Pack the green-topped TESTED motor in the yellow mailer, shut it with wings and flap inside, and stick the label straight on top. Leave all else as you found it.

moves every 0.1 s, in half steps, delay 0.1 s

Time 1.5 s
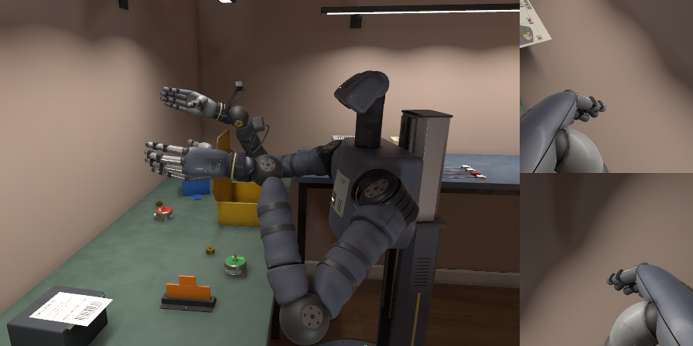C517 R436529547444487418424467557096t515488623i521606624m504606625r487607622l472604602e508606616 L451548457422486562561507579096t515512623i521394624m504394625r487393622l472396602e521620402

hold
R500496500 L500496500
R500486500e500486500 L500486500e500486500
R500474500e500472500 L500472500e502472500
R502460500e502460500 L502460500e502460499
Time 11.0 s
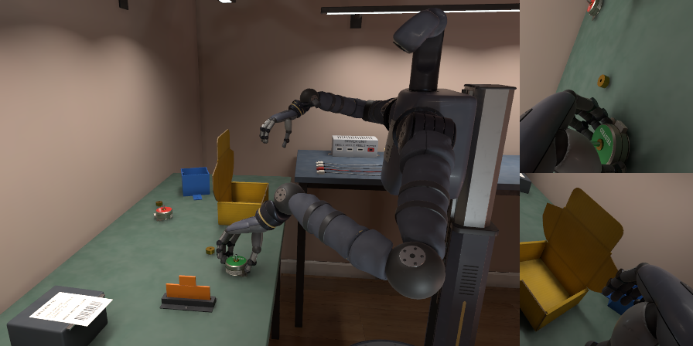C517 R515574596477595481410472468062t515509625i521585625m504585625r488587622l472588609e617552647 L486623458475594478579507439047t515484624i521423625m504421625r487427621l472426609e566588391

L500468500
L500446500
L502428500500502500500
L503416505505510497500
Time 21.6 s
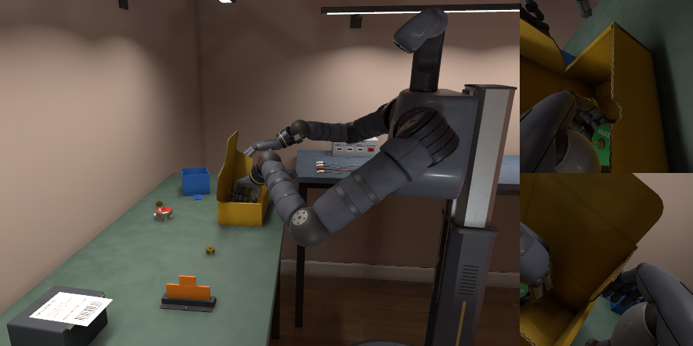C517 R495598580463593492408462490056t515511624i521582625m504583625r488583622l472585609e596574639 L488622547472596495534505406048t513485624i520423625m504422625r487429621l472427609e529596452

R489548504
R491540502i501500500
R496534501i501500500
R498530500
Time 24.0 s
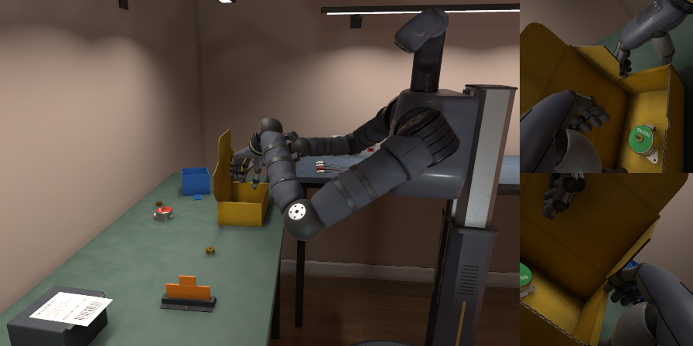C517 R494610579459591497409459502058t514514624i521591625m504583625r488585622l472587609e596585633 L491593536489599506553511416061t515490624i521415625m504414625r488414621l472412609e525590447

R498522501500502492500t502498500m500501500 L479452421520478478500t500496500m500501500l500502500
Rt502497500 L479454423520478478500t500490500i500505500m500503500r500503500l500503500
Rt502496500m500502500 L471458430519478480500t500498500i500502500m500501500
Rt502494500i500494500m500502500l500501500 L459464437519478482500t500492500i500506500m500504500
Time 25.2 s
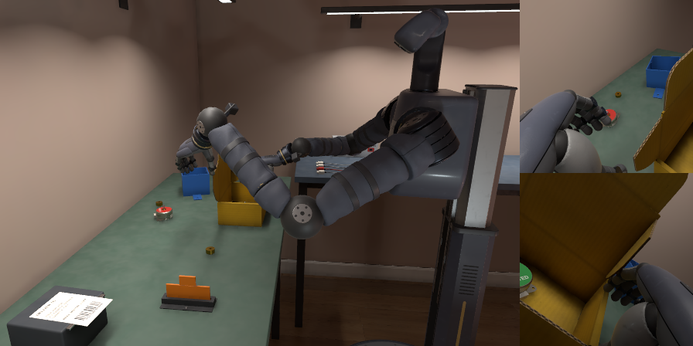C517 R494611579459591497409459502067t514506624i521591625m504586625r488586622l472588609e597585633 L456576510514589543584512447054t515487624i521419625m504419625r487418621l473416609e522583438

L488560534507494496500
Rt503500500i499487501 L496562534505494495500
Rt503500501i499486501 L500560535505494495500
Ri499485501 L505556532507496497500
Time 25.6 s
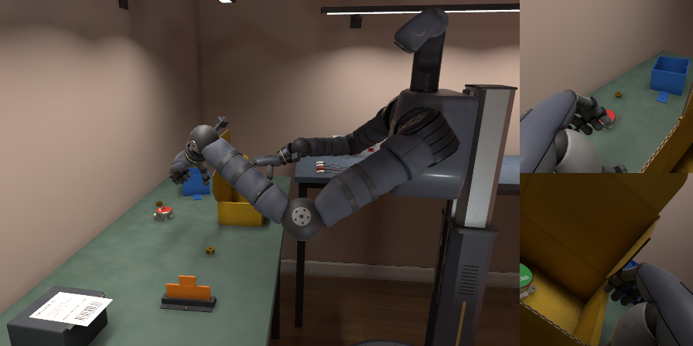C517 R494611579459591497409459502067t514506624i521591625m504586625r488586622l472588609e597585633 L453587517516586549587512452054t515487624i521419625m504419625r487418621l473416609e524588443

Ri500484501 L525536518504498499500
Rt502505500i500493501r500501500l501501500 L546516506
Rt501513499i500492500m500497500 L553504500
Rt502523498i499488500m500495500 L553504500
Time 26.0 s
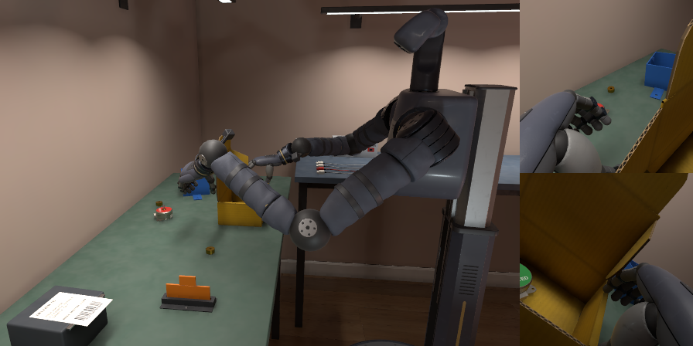C517 R494610579459591497409459502067t514506625i521590626m504586625r488586622l472589609e597585634 L458594521515584552588512454053t515487624i521419625m504419625r487418621l473416609e529595443

Rt503526496i499483499m500493499 L550502505
Rt503512499i499484500m500497500 L546498513t502504500
Rt503499500i499487500m500501500 L540488522
Rt503492501i499489500m500503500 L534478530t503506500
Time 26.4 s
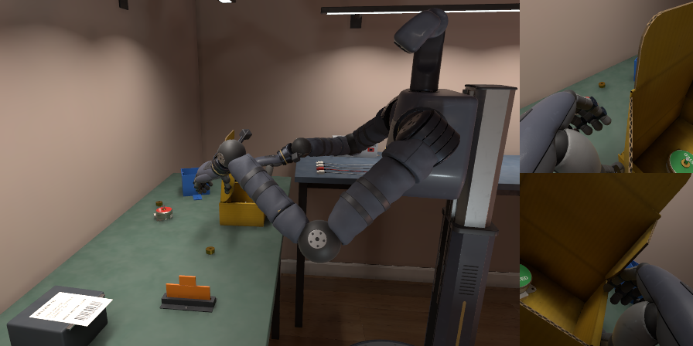C517 R494611579459591497409459502043t513527622i522591625m504580625r488587622l473589609e597585634 L470594522515584552588513454051t513484624i521419625m504419625r487418621l473416609e533599439

R501524502t503490501i499491500m500504500 L529462533500496502500
R501524502t503486501i499494500m500504500 L528454531501492504500t504503501
Rt503485502i499496501m500504501 L532470522502486509500
Rt503489501i499493501m500502500r500499500l499500500 L536494512501482513500t504500501i501501500
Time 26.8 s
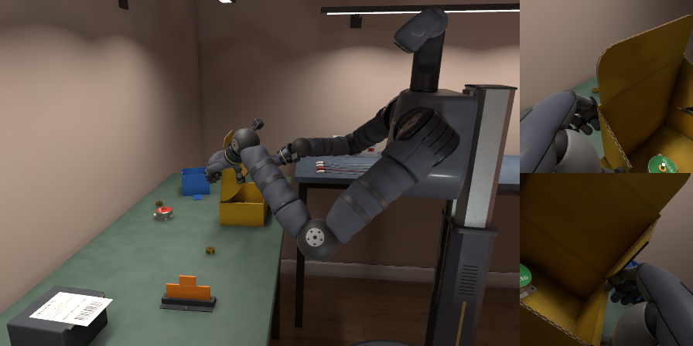C517 R494611579459591497409459502055t513518623i522592624m504584625r488587622l473588609e597585634 L477587528512584552589514457058t514490624i520418625m504419625r487418621l473416609e533599442

R499522504494500490500t503490500i499493501m500502500r500501500l499501500 L538512505501486515500t502494500i501503500m500501500r500505500l500505500
R499522504488496491500t503493500i499491501 L536520502503494515500t501486499i500507500m500503500
R499524506485496492500t504493500i499490501l500502499 L534526502502500517500t501479497i500512499m500506499
R499524506485496492500i499489501 L533532499500504516500t502479497i500513499
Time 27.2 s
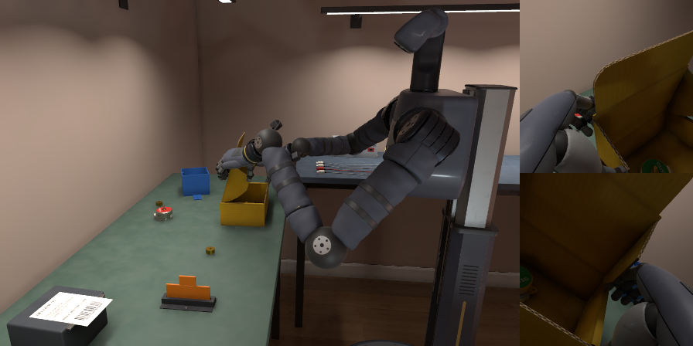C517 R494611579459591492409459502069t513506624i521593624m504587625r488587622l472589609e598584634 L484587529498584554591524466055t515487625i521416625m504418625r487421621l473420609e538604440

R499524506486496491500t505497500i499488502 L530538497498508516500t502491499i500507500m500502500r500498500l500498500
R499524504484494490500t503503500i499492501m500499500l500501500 L526544494497514514500t501509501i500498500m500495500r500494500l501496501
R499524504484494490500t502511500i499490501m500498500 L516544491494518509500t500520501i500492500m500492500r500491500l500491500
R499524504484496490500t502518500i499487501m500496500r500501500l500501500 L508540494493520504500t501520501i500492500m500492500r500492500
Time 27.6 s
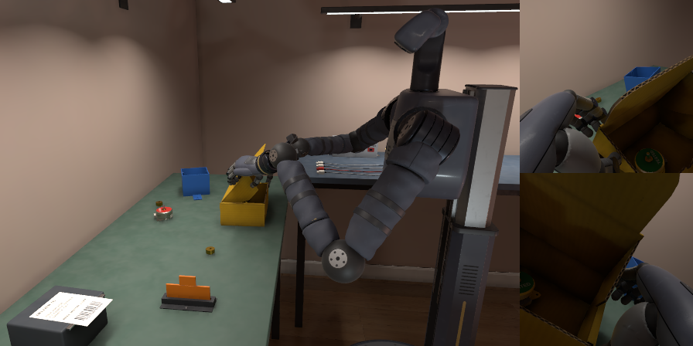C517 R494611579459589480409459502071t514504624i521594625m504587625r488588622l472590609e601583636 L491593528490583555585536461039t514474623i521421625m504421625r487421621l473419609e547609434

R497524503485496492500t502517500i499485501 L501532496496516501500t501516500i500494500m500494500l500495499
R497524503485494492500t502508500i499487501m500499500 L499528498496510499500t501508500
Rt502499500i499489501m500502500 L498522500t500501500l500499500
Rt502494500i499490501 Lt500498500i500502500
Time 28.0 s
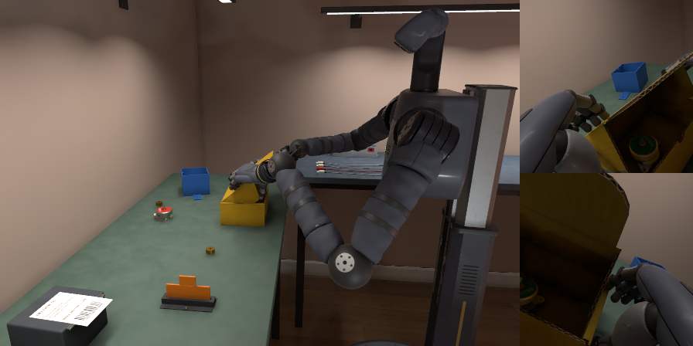C517 R494611580460586468409459502055t513519624i522594625m504584625r488589622l472591609e604581638 L493598527493584553579537451070t515496624i521410625m504411625r487413621l473411609e548608429

Rt502493500i499491501m500502500 Li500503501m500502501
Rt501493500m500502500 Lt500498500i500504501
R500516502t501494500i499492501 L494510499498500500500m500503501
R505492515t501494500i499493501m500502500 L485508501502500509500i500504500
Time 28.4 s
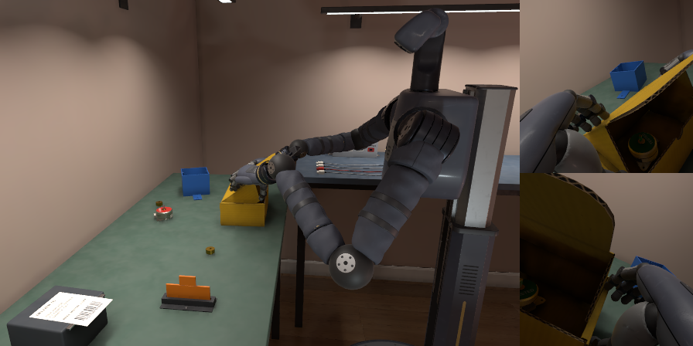C517 R494611580460586467409459503062t514513624i522594625m504586625r488589622l472591609e604580638 L493599527493585553579537451068t515494624i521411626m504411625r487413621l472411609e549609429

R510462529t501494500i499494501m500502500r500501500l500501500 L477504501504500517500i500504500m500503500
R512434538503498495500t501491500i499500500m500506500r500505500l500504498 L473500500507498522500i499504500
R511418531503500497500t500494500i500502500m500504500r500503500l500503499 L478496499507498524500
R505406515504506499500t500492500i500507500m500507500r500506500l500506497 L480496499507498522500m500499500
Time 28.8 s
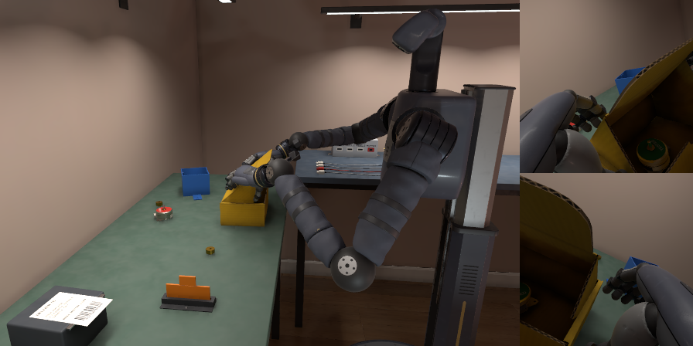C517 R496605585464587467408462502068t515506624i521589626m504589625r488590622l473591609e606573641 L489599527484581556574547452065t515493624i521414626m504414626r487413621l472411609e551610428

R494398499504512499500t500496500i500503500m500503500r500503500l499505498e478470505 L477498501508498520500m500499500
R487394487506516499500t500493500i500506500m500506500r500506500l500506497e457476498 L483508502505498513500i500501500
R484392482506518499500t500496500 L493518503503498507500
R484402472506516499500t500494500i500506500m500506500r500506500l499507497 L503526503i501500499
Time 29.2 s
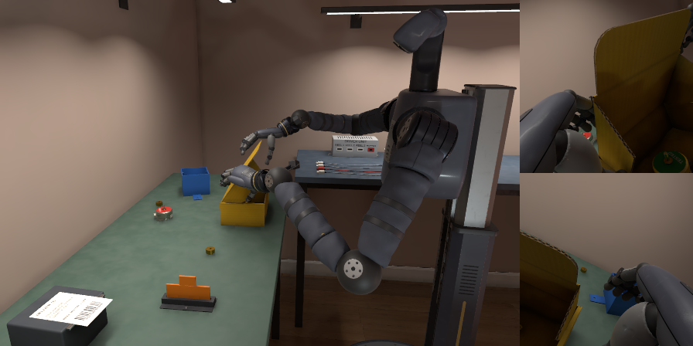C517 R496583586462588473408462508082t515498624i521595626m504595625r487596622l473594607e602566643 L484598528472576559567559456064t515493624i520415626m504413626r487413621l472411609e554611428

R481416457506514501500l499506497 L508532502i501500500
R476440437504512501500t500496500i500504500m500504500r500504500l499506497 L505532503i501501500
R470462417504510501500t500497499i500503499m500504500r500504500l500505498 Lt500506501
R466484398503508503500 Lt500510501i500505500
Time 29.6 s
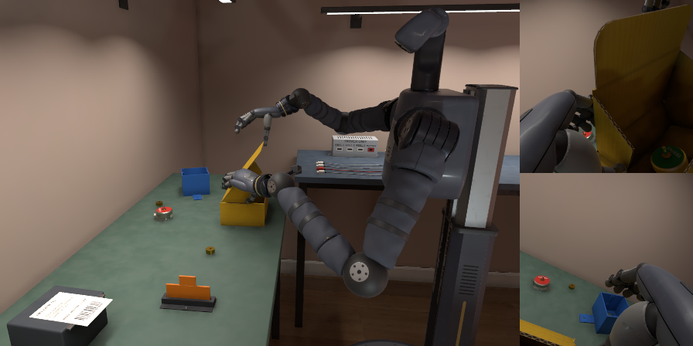C517 R492565577459589481409462516095t515492624i521602625m504601625r487602622l473599605e584564637 L485601527471575560566561457059t515486623i521410625m504413626r487413621l472411609e556612427

R464496383503506503500t503499500i500504499m500504500r500504500l499504498e391500419 Lt500511501i500507500
R462500378503506503500t503500500e398496411 Lt500512501i500509500
R465500387503506503500e411496407 Lt500513500i501510500
R477502429t503503501e447496438 Lt500514500i501512500m500501499
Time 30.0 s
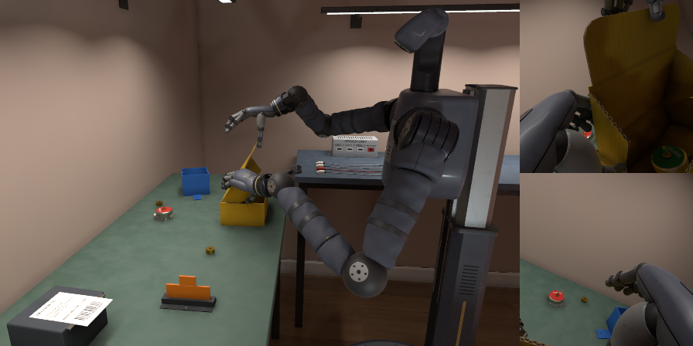C517 R485562553457589486411459520096t514485622i521603625m503606625r487606622l472604602e561564621 L485600527471575560567561457062t515487624i520408625m504412626r487413621l472411609e556612427

Rt503504502 Lt499515500i501513501
Rt503505502 Lt499516500i501514501m500502500
R496502507 Lt498517499i501515500
Rt502506502 Lt499517499i501515500
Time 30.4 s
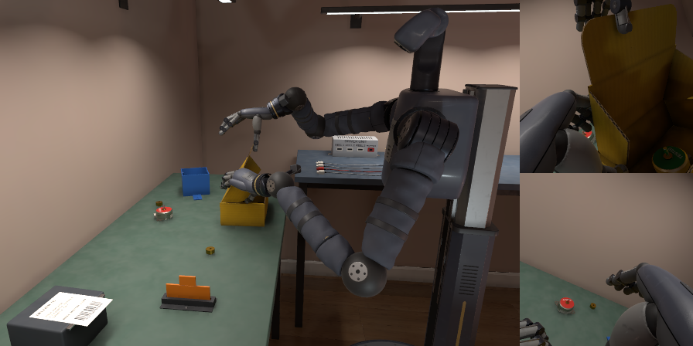C517 R483562544456589487411459520096t516485622i521604625m503606625r487607622l471604602e554563613 L485600527471575560567561457063t516488625i521408625m504413625r487413621l472411609e556612427

Rt501506502 Lt499518499i501516500
Lt498518499i501516500
R497502505t501506502 Lt498519498i501517500m500499500
Rt501506502 Lt498520498i501517500
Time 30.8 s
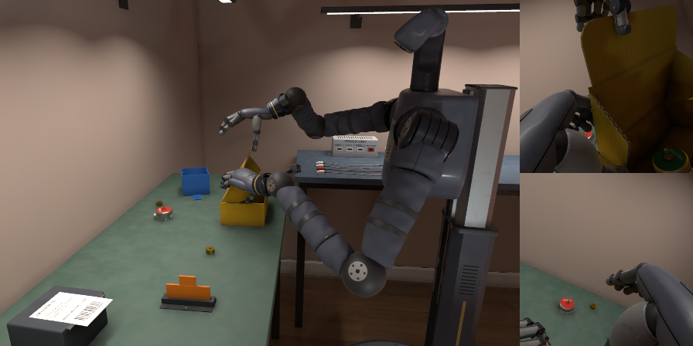C517 R483562544456589487411459520096t516487623i521604625m503606625r487607622l471604602e554563613 L484600527471575560567561457062t516489625i521410625m504414625r487413621l472411609e556612428

Li501518500
Lt499506500i501508501m500502500r500505500l500505500
Lt500495500m500504500
R497498505 Lt500486498i500511500m500506499r500505500
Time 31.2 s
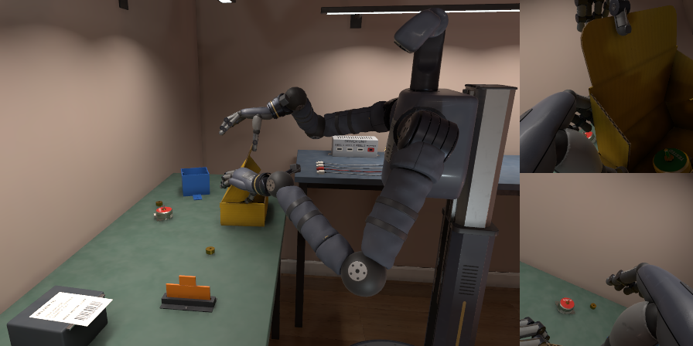C517 R483562544456589487411459520096t515488623i521604625m503606625r487607622l471604602e554563613 L484600527471575560567561457063t515490625i521411625m504413625r487413621l473412610e556612428

R503472505500502502500 Lt500485498i500515500m500506499
R505444505499502504500 Lt500493499i500513500m500505499
R493448504 Lt500503501i500510501m500503500
R479474503 Lt500510501i500506500m500499500
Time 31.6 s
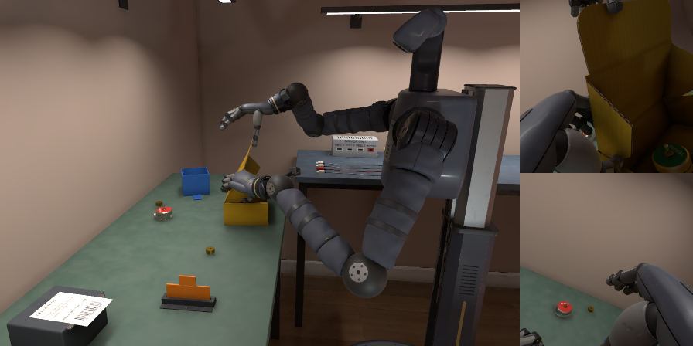C517 R484556544454588487412457521096t515489623i521604625m503606625r487607622l471604602e553561613 L484602528471575560567561457047t516475623i520410625m504417625r487418621l473416609e557613428

R472504504500498498500t500499500 Lt500506501i500510500m500506500r500502500l500503500
R476524505501498496500t499497499 Lt500507501m500506500r500508500l500508500
R487536503t499496499 Lt500508501i500508500m500505500
R494536501 L502510500t500509501
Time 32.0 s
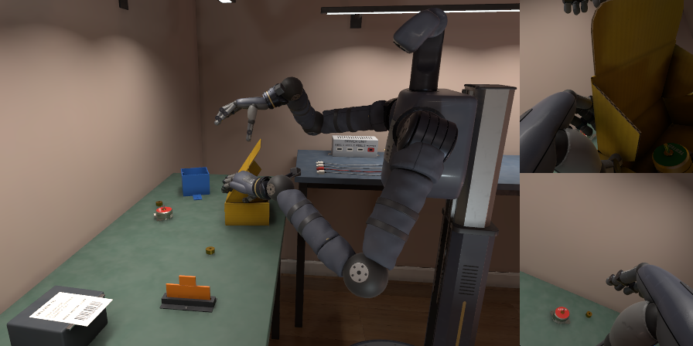C517 R479555544456589487411459520096t516490624i521604625m503606625r487607622l471604602e552560612 L485602528471575560567561457042t515475623i521414625m504421625r487421621l473419609e557613428

R498524501 Li500506500m500501500
R500510500 Lt500510501i500505500
hold
hold
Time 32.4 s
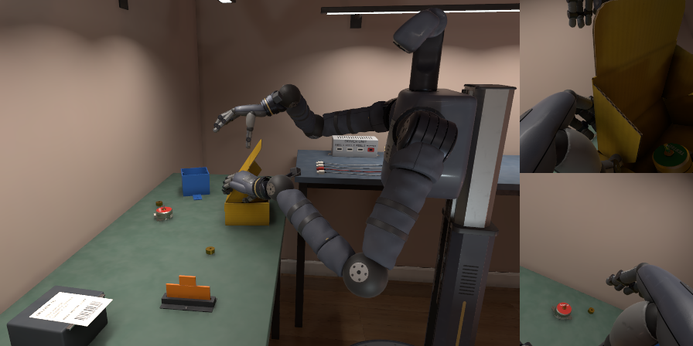C517 R478560545456589487411459520096t515488623i521604625m503606625r487607622l471604602e553563612 L485602528471575560566561457043t515476623i521415625m504421625r488426621l472424609e557613428

R524512502500492500500e516504520 Lt500508502i500506500
R549524501500486500500e531514536 Lt500504501
R557532503500490502500e534522532 L504506501t500501500i500502500
R551532502499498504500 L503500503i500499500m500499500
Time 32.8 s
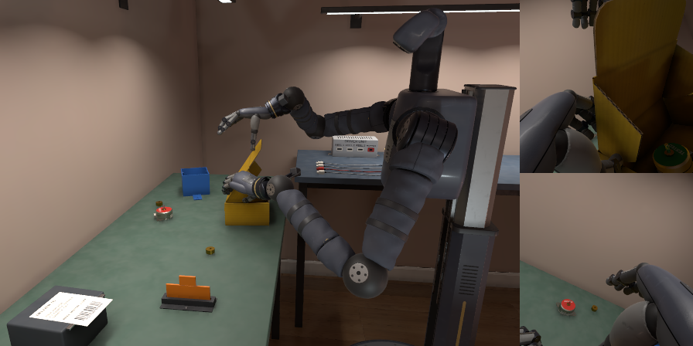C517 R483562544456589485410458516096t515488623i521604625m503606625r487607622l471604602e556564616 L485602528471575560566561457042t516475623i521415625m504421625r488426621l472424609e557613428

R543536500t499497499 L500484500t500502500i500498500m500498500r500498500l500498500
R537536498500500502500t498494498 L500468500t500504500i500496500m500496500r500496500l500496500
R527530500t498493498 L504472501502496500500t500503500i500495500m500495500r500495500l500495500
R518526502t498495498 L510482500502492500500t500508500i500495500m500494500r500489500l501491500
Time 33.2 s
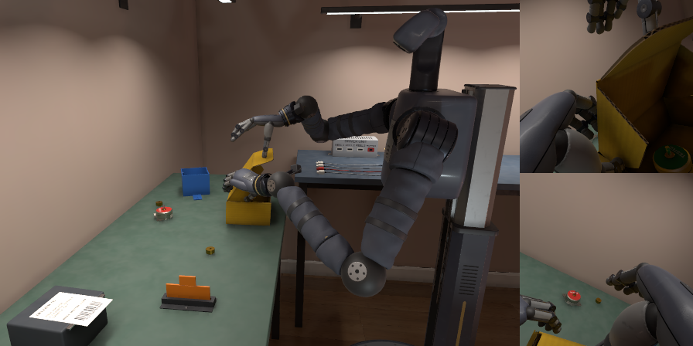C517 R493568544454587484411456515096t517490624i521604625m503606625r487607622l471604602e561569619 L485600528471575559567560456050t515481623i521413626m504420625r487424621l472422609e556612428

R508514500t498496499 L515498499500492498500t500511501i500499500
L512500501498492500500t500511501i500502500r500493500
R500500500 Lt500506501i500505500l500498500
L502502500500498500500l499498500
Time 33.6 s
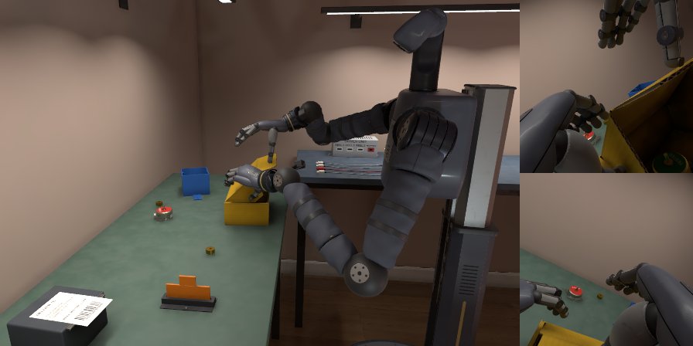C517 R495571544454587484411456515096t515487623i521604625m503606625r487607622l471604602e563571620 L487598528468575558569560460064t515491624i521410626m504414625r487414621l473413609e558615431

hold
Rt499499500 L502500500
Rt499500500 L500500500
R504504501502502500500 L499508504500502500500
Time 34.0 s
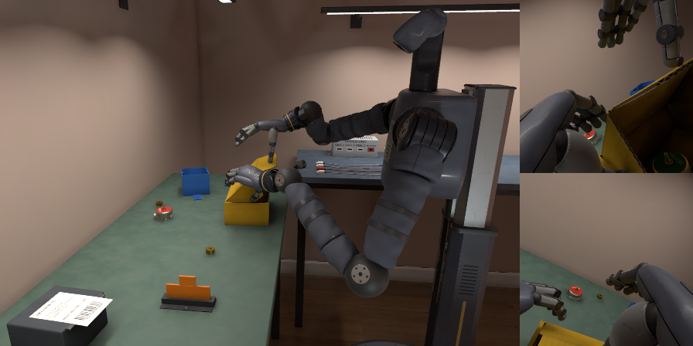C517 R495571544454587484411456515096t515486622i521604625m503606625r487607622l471604602e563571620 L488598528467575558570560461064t515493624i521414626m504414625r487413621l472411609e559616432

R510510502501504502500 L499518506500504500500
R514520501500504502500t499500500 L503526505
R516528502499504504500 L506532501
R512538501501502504500 L503532503
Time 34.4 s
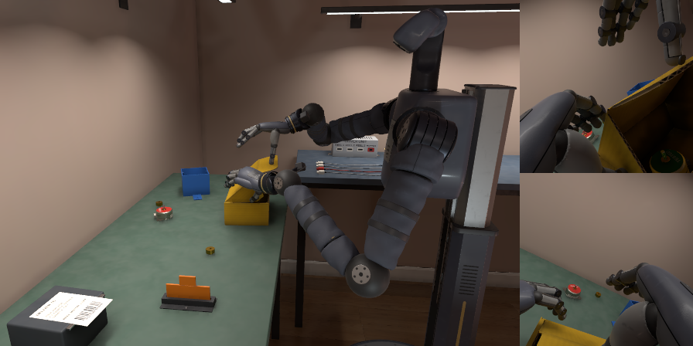C517 R497573545453587485412455517096t514487623i521604625m503606625r487607622l471604602e564573620 L488600529468574559569561460062t515490624i521414626m504414625r487413621l472411609e560616431

R506546501501500504500t501500500 Lt500507500
R497546503499500504500e519520506 Lt500511500
R493542503499500504500t502501501 Lt500513501
R493526503 Lt499516501
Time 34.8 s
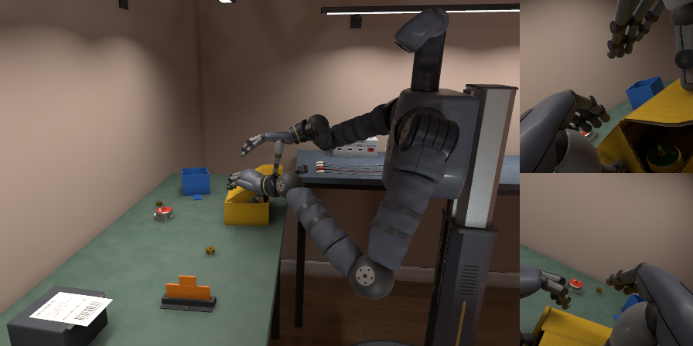C517 R499581544450585486414452517096t514487622i521604625m503606625r487607622l471604602e568578621 L489601528468575558569561460054t516483624i521414626m504414625r487413621l472411609e561616431

Rt501502501 Lt498519501
Lt498521500
Rt501503501 Lt498523499
R495506503 Lt498524498
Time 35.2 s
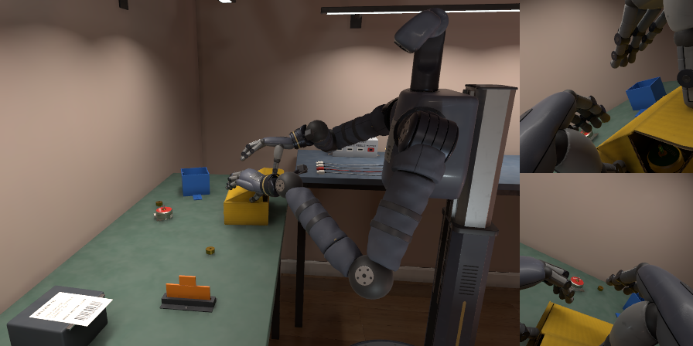C517 R499584545449585486414452517096t515487623i521604625m503606625r487607622l471604602e569579621 L489601528468574559568561460055t516483625i521414626m504414625r487413621l472411609e561616431

R503530507501502502500 Lt498526498
R510556511501502504500 Lt498527498
R513566507501500506500 Lt498528497
R509564504499500506500e534528506 Lt497529497
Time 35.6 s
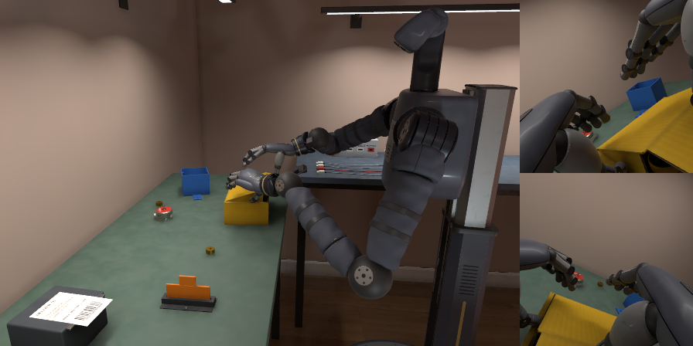C517 R501591546447584487415450518096t517488623i521604625m503606625r487607622l471604602e573582622 L488600528468574559568561460057t516485624i521414626m504414625r487413621l472411609e560616431

R508558502499502504500e528524502 Lt498529496
R510552500501502504500t497501500e527524500 Lt498529496
R520550501502502509500e533528501
R531550501502502511500t497499499e538530503 Lt498527496
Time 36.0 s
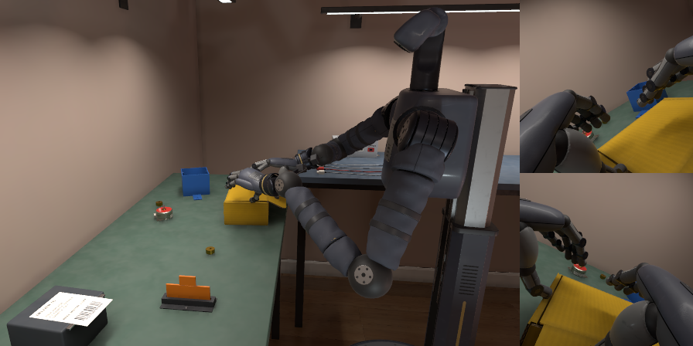C517 R503602546444582488418446519096t517491624i521604625m503606625r487607622l471604602e579588623 L488600529468574559568561460059t516487624i521414626m504414625r487413621l472411609e560616431

R522552501501502513500t497497498e537532498 Lt498525496
R506548501501502513500t497496498e530528495 Lt499523497
R496538501501504515500t498495498e520522492 Lt500521497
R492526500503504515500e512518493 Lt500519498
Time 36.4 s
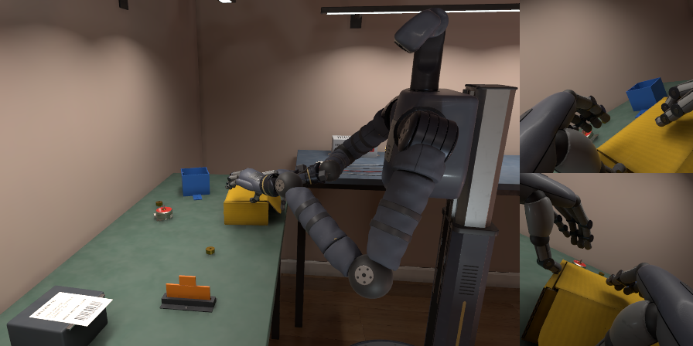C517 R508612546437577489423440520096t514485621i521604625m503606625r487607622l471604602e586594622 L488601529468574559568561460058t515487623i521414626m504414625r487413621l472411609e560616431

R491510502502502511500t500501500 Lt500518498
hold
R493500503
Rt501503501
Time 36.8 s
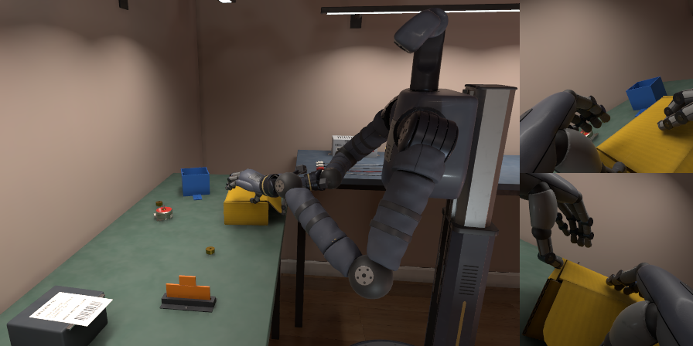C517 R507614546433573490427435520096t513481619i521604625m503606625r487607622l471604602e588596621 L488601529468574559568561460057t516486622i521414626m504414625r487413621l472411609e561616431

R492498500
R484486500499498494500t501503502
R473474502499498485500
R467460503499496479500
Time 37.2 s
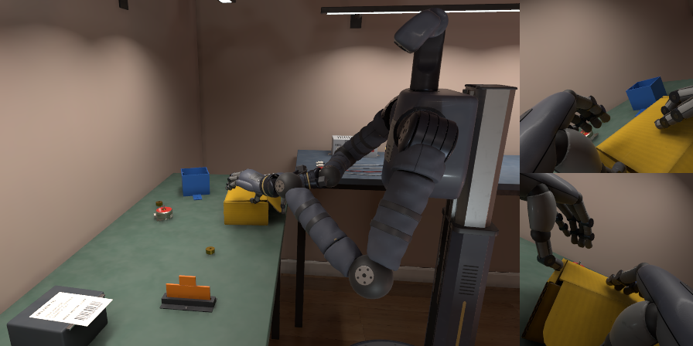C517 R506612546435576489424438519096t513479618i521604625m503606625r487607622l471604602e587595622 L488601529468574559568561460057t516486622i521414626m504414625r487413621l472411609e561616431

R465452500497496477500
R465448500497496477500
R465450500497496477500e451452501
R461458499498496483500
